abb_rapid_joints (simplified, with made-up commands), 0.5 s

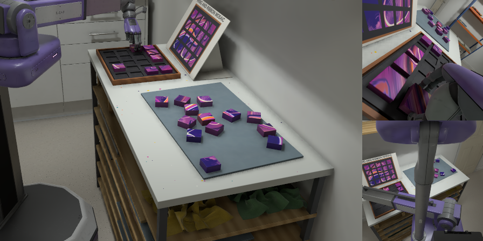R joints -73 83 239 -28 -107 128, 334 597 46, 0 0 -100, 53 -85 0, 44, tips 15 14 122, 24 73 123, 6 74 123, -8 28 64, -17 31 57. Torso joints 695. Base. Camera 916 -1380 827, -15 85 -50, 98 20 5
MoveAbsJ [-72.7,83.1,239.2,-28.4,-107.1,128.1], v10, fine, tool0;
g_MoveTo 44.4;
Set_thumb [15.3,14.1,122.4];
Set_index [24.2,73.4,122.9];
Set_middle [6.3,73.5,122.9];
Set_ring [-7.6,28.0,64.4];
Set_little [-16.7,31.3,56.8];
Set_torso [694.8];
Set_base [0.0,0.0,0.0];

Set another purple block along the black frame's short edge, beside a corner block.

MoveAbsJ [-72.7,82.4,240.2,-28.2,-106.5,128.5], v20, fine, tool0;
g_MoveTo 29.9;
Set_thumb [17.3,40.1,116.2];
Set_index [22.7,59.1,120.3];
Set_middle [5.4,60.1,119.1];
Set_ring [-7.7,28.1,62.9];
Set_little [-16.2,31.3,57.6];
Set_base [0.0,0.2,0.0];
